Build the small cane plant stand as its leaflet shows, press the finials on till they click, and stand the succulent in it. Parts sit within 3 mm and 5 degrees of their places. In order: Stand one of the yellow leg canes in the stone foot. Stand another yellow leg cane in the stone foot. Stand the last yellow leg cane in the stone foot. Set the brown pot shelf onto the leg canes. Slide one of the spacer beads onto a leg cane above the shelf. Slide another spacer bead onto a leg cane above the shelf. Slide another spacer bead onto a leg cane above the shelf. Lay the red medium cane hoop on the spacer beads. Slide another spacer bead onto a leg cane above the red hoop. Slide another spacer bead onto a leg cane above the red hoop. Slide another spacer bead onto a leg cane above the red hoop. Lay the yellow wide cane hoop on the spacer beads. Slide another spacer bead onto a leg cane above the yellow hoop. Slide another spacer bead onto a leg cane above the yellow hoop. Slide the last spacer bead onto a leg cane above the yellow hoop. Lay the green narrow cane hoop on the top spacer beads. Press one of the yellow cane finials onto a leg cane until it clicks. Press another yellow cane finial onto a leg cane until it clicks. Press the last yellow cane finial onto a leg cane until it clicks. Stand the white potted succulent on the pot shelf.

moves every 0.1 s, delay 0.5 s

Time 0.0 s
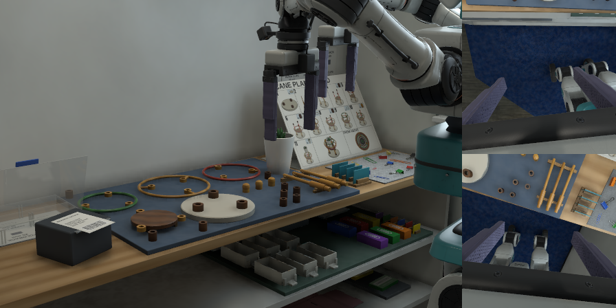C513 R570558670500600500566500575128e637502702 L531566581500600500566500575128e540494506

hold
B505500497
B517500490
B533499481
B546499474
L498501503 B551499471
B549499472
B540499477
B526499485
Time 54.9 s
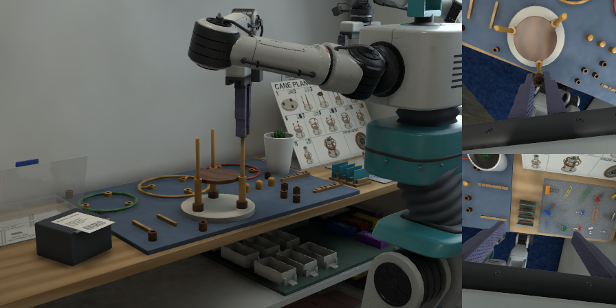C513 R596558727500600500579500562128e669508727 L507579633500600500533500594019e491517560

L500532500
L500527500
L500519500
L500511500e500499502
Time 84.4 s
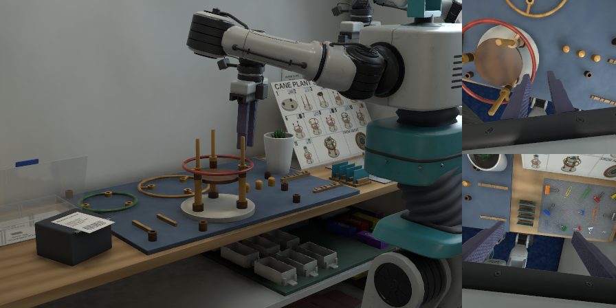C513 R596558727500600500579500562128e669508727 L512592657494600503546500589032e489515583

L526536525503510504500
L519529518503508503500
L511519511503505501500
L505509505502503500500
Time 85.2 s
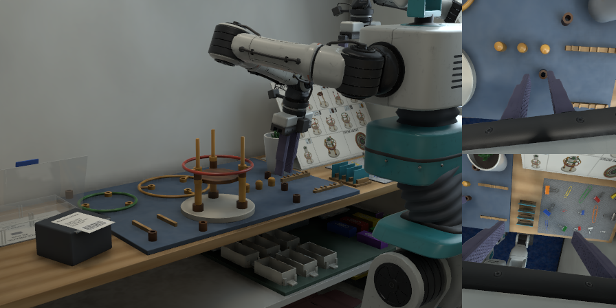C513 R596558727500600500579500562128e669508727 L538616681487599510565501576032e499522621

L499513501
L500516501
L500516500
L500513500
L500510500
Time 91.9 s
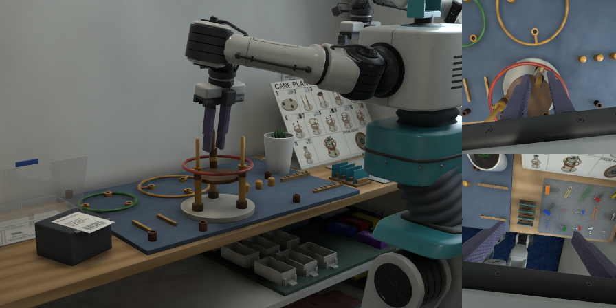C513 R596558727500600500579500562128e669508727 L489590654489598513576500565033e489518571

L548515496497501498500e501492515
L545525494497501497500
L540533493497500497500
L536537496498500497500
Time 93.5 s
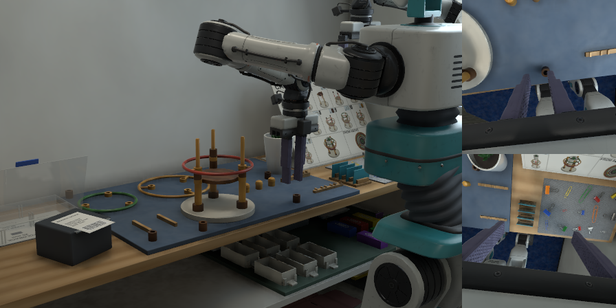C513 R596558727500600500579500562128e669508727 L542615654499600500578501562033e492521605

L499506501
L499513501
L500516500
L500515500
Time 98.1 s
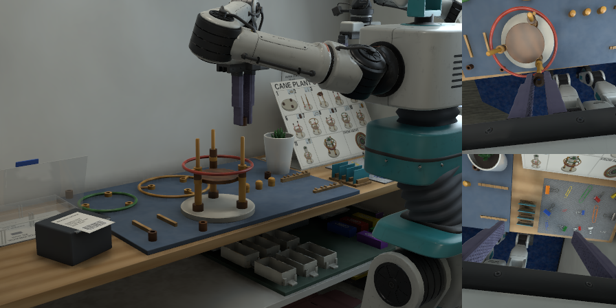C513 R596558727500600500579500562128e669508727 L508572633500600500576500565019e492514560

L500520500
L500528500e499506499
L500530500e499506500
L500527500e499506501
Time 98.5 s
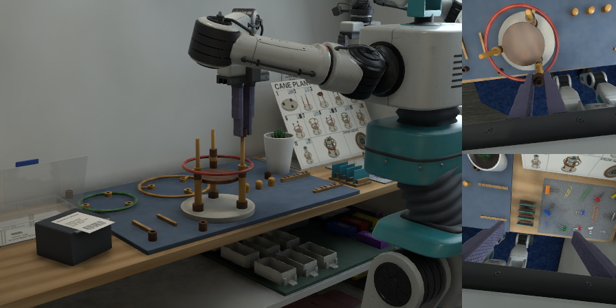C513 R596558727500600500579500562128e669508727 L508578633500600500576500565019e491517560

L500520500
L499511500
L500505500
hold
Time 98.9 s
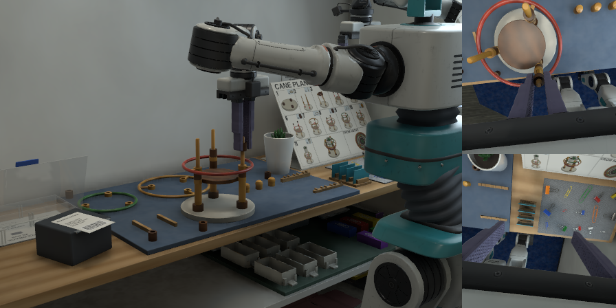C513 R596558727500600500579500562128e669508727 L507588633500600500576500565019e491519560

L500500500
hold
L500500500500500500513
hold
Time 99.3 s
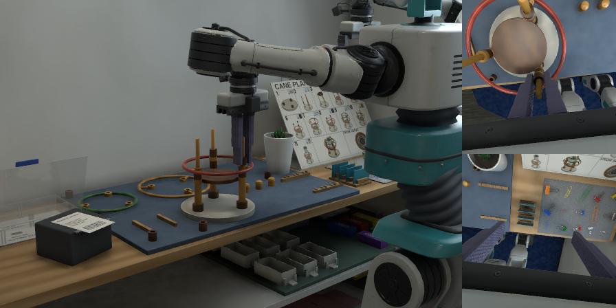C513 R596558727500600500579500562128e669508727 L507596633500600500576500565019e490521560

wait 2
L500499500
L500491500
L500481500
L500470500
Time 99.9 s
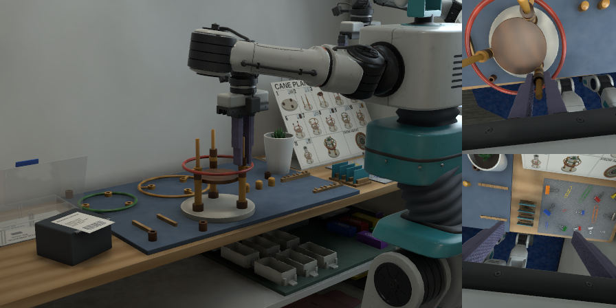C513 R596558727500600500579500562128e669508727 L507596633500600500576500565022e490521560

L499462499
L497461492500503500500
L495465483501506501500
L487479469503509502500
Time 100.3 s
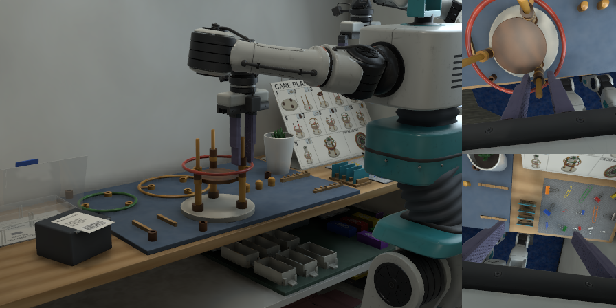C513 R596558727500600500579500562128e669508727 L507594633500600500576500565032e490521560

L479495458503511503500
L473513458502508502500
L471526463501504501500
L473537470
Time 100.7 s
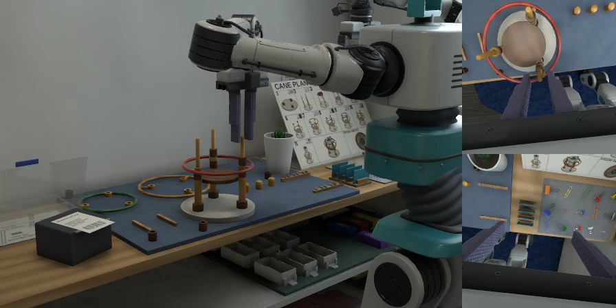C513 R596558727500600500579500562128e669508727 L507579632500600501577500564032e491518558

L476545477499501501500
L480550483500502501500e516518484
L484552488500502501500
L488553493501502502500
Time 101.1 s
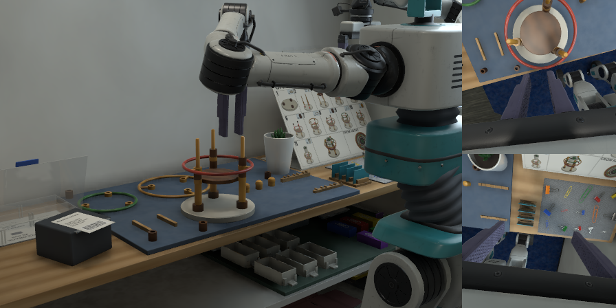C513 R596558727500600500579500562128e669508727 L498576617497600506585499553032e498528540

L492551496500502501500
L496539498500502501500
L497525499
L499512500
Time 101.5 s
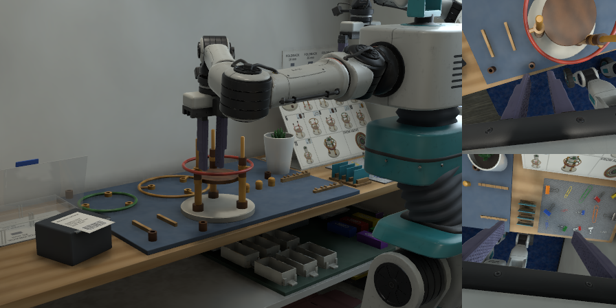C513 R596558727500600500579500562128e669508727 L488594606497600507586499551032e506537529

L500504500
hold
hold
L500506501
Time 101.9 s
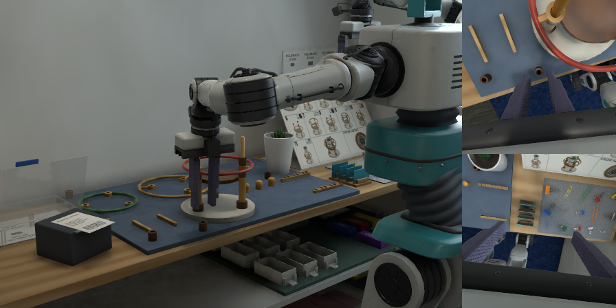C513 R596558727500600500579500562128e669508727 L484615604496600507588500548032e507538528

L500512501
L500515500
L500515500
L500514500
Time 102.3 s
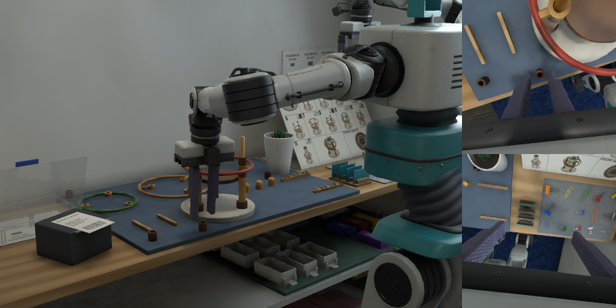C513 R596558727500600500579500562128e669508727 L484618604496600507588500548032e507538528

L500510501
L500506500
hold
hold
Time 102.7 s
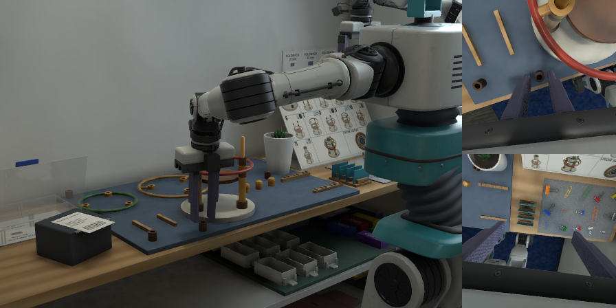C513 R596558727500600500579500562128e669508727 L484622604496600507588500548032e506537529

L500499500501500500468
hold
L500500500500500500500
hold
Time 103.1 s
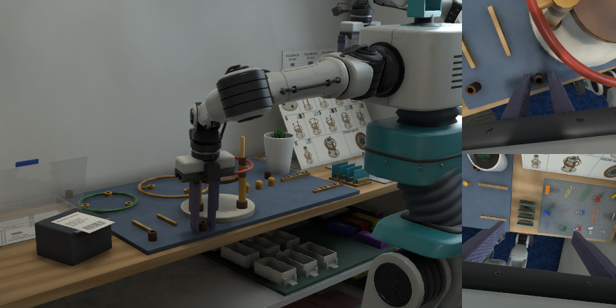C513 R596558727500600500579500562128e669508727 L484627604496600507588500548032e505537530

L500500500
hold
L500499500
L500493500
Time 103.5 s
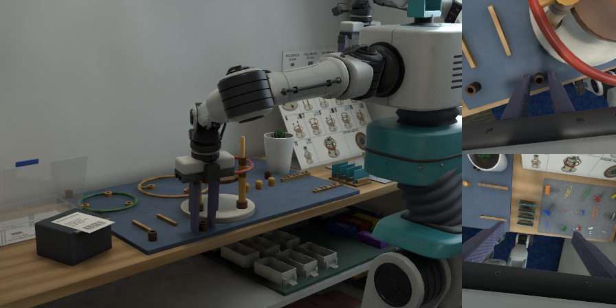C513 R596558727500600500579500562128e669508727 L484627604496600508588500548032e505537530

L500486500
L500481500
L501477500
L500474500500499500500
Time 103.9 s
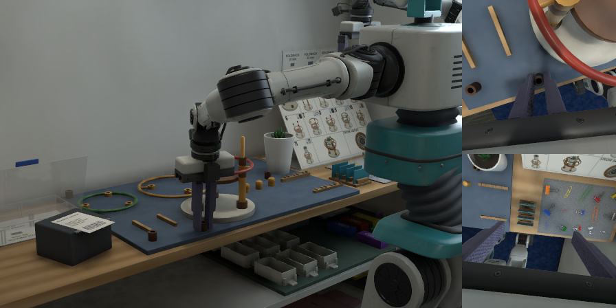C513 R596558727500600500579500562128e669508727 L484627604496600508588500548018e505537530

L499470501500498500500
L499461504500496500500
L499453508499495500500
L498450512499494499500
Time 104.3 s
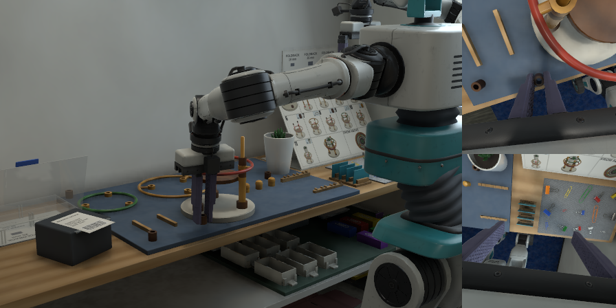C513 R596558727500600500579500562128e669508727 L484622604496600508588500548018e506537528

L497451517500493499500
L496453523500494500500
L495455528500494500500
L495460532500494500500
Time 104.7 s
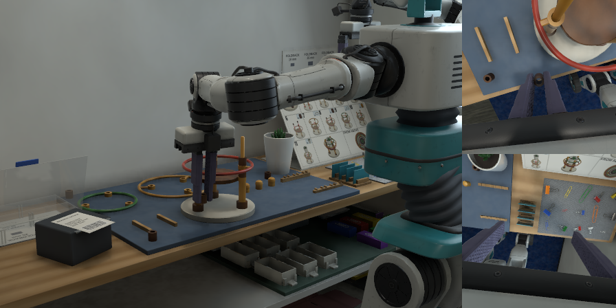C513 R596558727500600500579500562128e669508727 L483608605495600508586500551018e508538527

L495466534500495500500
L495476528500496500500
L496486518
L498494508
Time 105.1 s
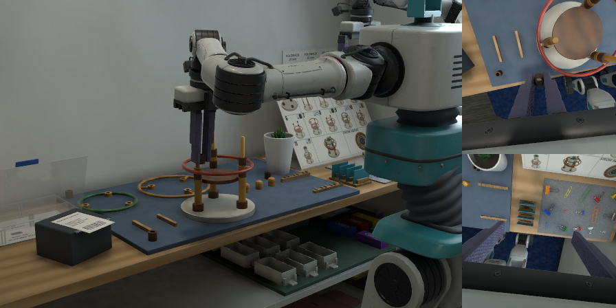C513 R596558727500600500579500562128e669508727 L482586612495600508581500558018e501533535

L500498502
hold
hold
L499507501
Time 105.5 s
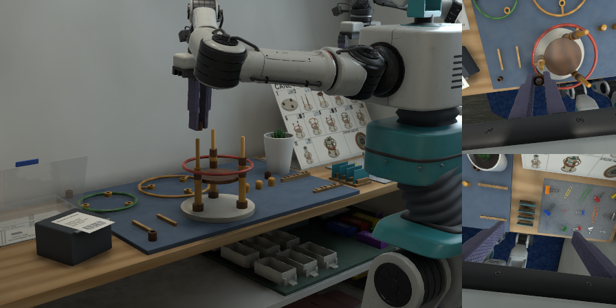C513 R596558727500600500579500562128e669508727 L481571626495600506576500565018e494524549

L499514501
L500517500
L500516501
L500513500
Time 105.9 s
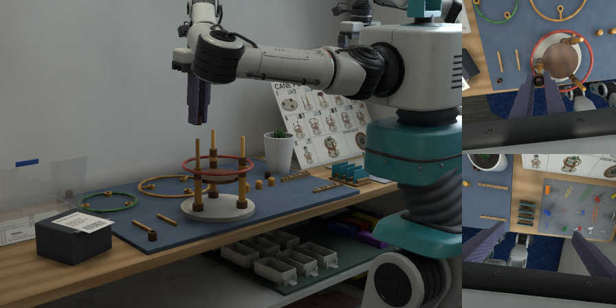C513 R596558727500600500579500562128e669508727 L480569628494600507576500565018e493523551

L500511500
L500511500
L500514500e501499499
L500522500
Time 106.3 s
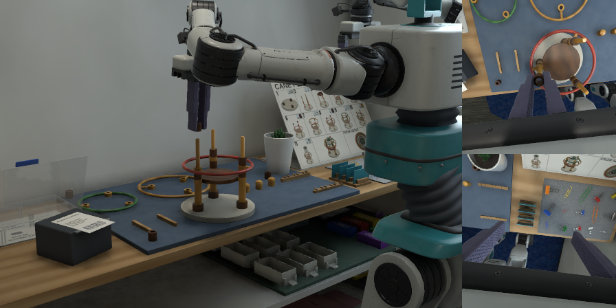C513 R596558727500600500579500562128e669508727 L480574628494600507576500565018e493524551

L500527500
L500528500
L500524500
L500517500
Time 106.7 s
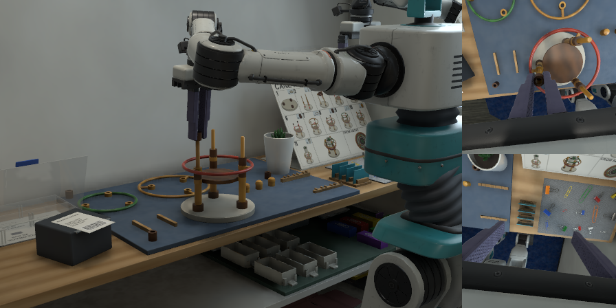C513 R596558727500600500579500562128e669508727 L480579628494600507576500565018e493526550

L500511500
hold
L500501500
L500500500
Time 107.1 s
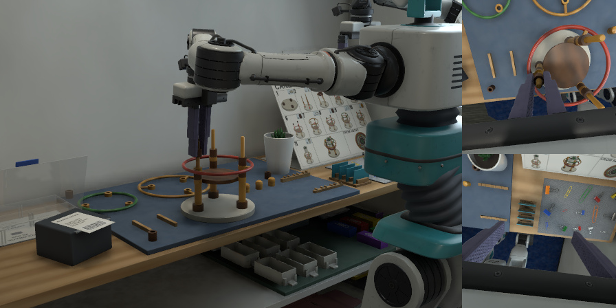C513 R596558727500600500579500562128e669508727 L480590628494600507576500565018e493527549

hold
L500500500500499500514
hold
hold
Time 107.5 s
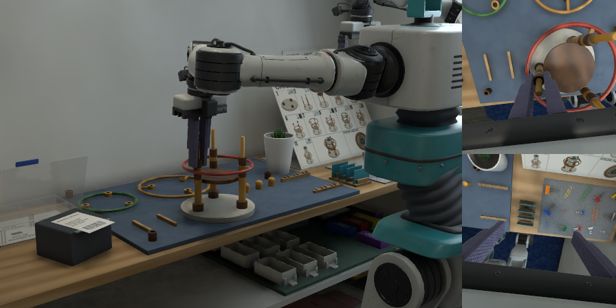C513 R596558727500600500579500562128e669508727 L480596628494600507576500565018e493528549

hold
L500499500
L500494500
L499488501
L497486506499501500500
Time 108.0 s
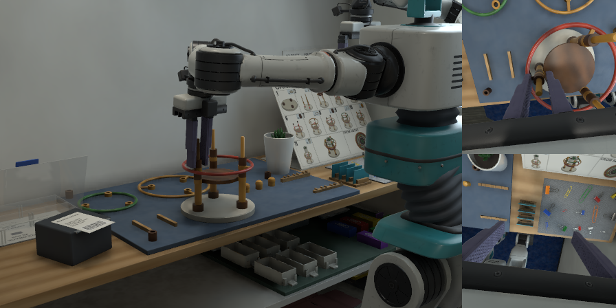C513 R596558727500600500579500562128e669508727 L480596628494600507575500566032e493528549

L493487513499502499500
L487492526499503499500
L484498538498504499500
L487503546497505498500e489487551
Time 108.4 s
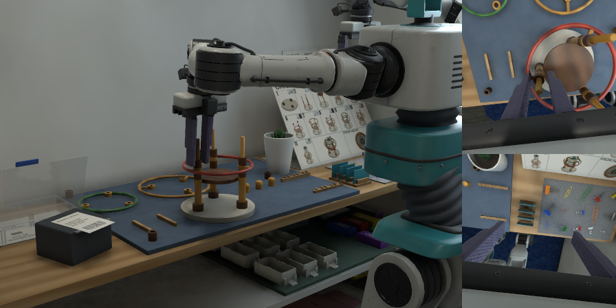C513 R596558727500600500579500562128e669508727 L480594628494600507576500566032e493528549

L492506548498505499492
L499508548499504500500
L506511547499503499500
L509515547
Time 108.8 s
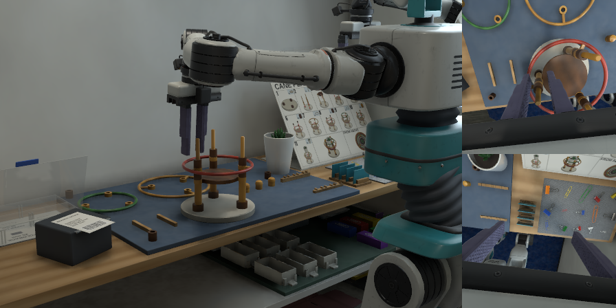C513 R596558727500600500579500562128e669508727 L476589637496600505578500563032e491525556

L511518546500502500500
L510522544500502500500
L508525542500502500500
L506528542
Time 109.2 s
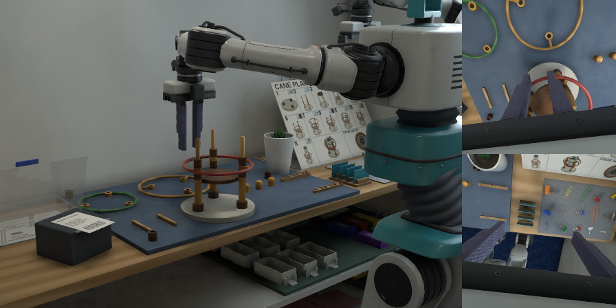C513 R596558727500600500579500562128e669508727 L474592657499600502582500558024e488522579

L505530541
L504530538
L502529534500501500500
L501522526
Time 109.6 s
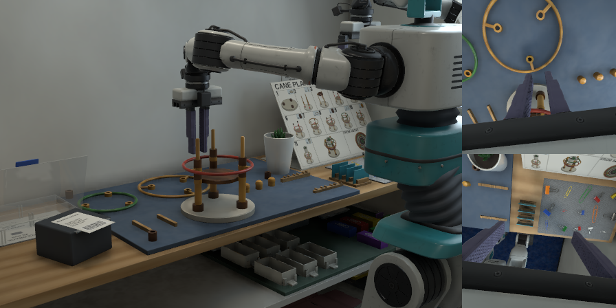C513 R596558727500600500579500562128e669508727 L479601677500600500583500555024e490524601

L500514516
L499507507
hold
L499500501
